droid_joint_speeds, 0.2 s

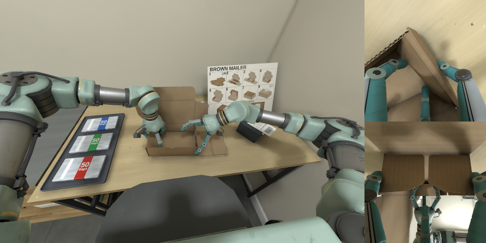R joints 69 56 -80 114 -84 47 66, 460 -94 80, 11 81 -58, -83 40 40, 134, tips 0 -92 141, 79 50 139, -35 20 151. L joints 100 20 -113 100 -108 83 133, 483 67 39, 0 1 -100, 18 98 1, 69, tips 0 38 152, 43 -25 146, -35 -20 144. Torso joints 294. Base. Camera 106 -12 531, 69 -9 -72, -13 -99 0

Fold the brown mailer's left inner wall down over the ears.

[0.00, 0.00, 0.00, 0.01, 0.00, 0.00, 0.00, 0.16, -0.005, -0.048, -0.011, 0.060, 0.028, -0.014, -0.071, 0.042, 0.000, 0.04, 0.00, 0.02, 0.03, 0.02, 0.03, 0.01, 0.62, 0.000, 0.000, 0.000, 0.000, 0.000, 0.000, 0.000, 0.000, 0.000, 0.000, 0.000, 0.000, 0.00]
